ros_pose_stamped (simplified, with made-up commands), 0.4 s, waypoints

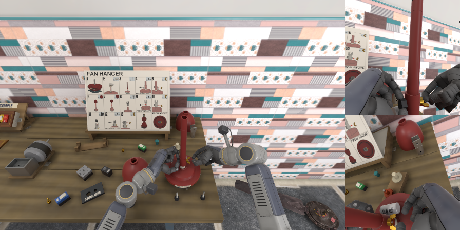R 527 -78 851, -11 85 -52, 90 -14 -41, 7, tips 17 32 107, 18 63 108, 6 44 70, -10 41 61, -22 40 57. L 533 -29 850, 34 -82 -46, -80 0 -60, 5, tips 15 -32 108, 18 -59 107, 6 -45 63, -10 -43 56, -22 -41 51. Base. Head 0 36. Camera 120 0 1377, 81 0 -59, 0 -100 0
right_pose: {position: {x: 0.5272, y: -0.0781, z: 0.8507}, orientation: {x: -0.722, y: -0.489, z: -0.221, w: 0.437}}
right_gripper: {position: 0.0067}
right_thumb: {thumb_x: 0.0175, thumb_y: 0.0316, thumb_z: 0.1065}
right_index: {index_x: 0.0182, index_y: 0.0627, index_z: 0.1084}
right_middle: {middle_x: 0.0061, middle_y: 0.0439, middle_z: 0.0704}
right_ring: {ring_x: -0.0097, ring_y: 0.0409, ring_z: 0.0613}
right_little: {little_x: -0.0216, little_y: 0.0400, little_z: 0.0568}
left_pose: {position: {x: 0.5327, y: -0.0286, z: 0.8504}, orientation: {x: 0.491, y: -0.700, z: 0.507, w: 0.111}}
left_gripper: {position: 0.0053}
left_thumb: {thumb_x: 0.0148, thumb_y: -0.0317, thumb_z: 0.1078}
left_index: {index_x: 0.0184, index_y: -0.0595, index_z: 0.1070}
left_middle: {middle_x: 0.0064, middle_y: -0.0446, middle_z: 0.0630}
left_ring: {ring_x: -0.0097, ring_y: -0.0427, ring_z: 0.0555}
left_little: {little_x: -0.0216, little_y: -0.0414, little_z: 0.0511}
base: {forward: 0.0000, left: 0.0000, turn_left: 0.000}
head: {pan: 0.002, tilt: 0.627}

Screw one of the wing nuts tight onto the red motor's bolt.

right_pose: {position: {x: 0.5307, y: -0.0802, z: 0.8494}, orientation: {x: -0.593, y: -0.655, z: -0.379, w: 0.275}}
right_thumb: {thumb_x: 0.0173, thumb_y: 0.0316, thumb_z: 0.1065}
right_index: {index_x: 0.0182, index_y: 0.0625, index_z: 0.1076}
right_middle: {middle_x: 0.0061, middle_y: 0.0439, middle_z: 0.0744}
right_ring: {ring_x: -0.0097, ring_y: 0.0399, ring_z: 0.0663}
right_little: {little_x: -0.0216, little_y: 0.0400, little_z: 0.0588}
left_pose: {position: {x: 0.5289, y: -0.0295, z: 0.8463}, orientation: {x: 0.570, y: -0.671, z: 0.415, w: 0.227}}
left_gripper: {position: 0.0000}
left_thumb: {thumb_x: 0.0150, thumb_y: -0.0467, thumb_z: 0.1005}
left_index: {index_x: 0.0227, index_y: -0.0415, index_z: 0.0946}
left_middle: {middle_x: 0.0064, middle_y: -0.0446, middle_z: 0.0629}
left_ring: {ring_x: -0.0099, ring_y: -0.0429, ring_z: 0.0552}
left_little: {little_x: -0.0212, little_y: -0.0414, little_z: 0.0511}
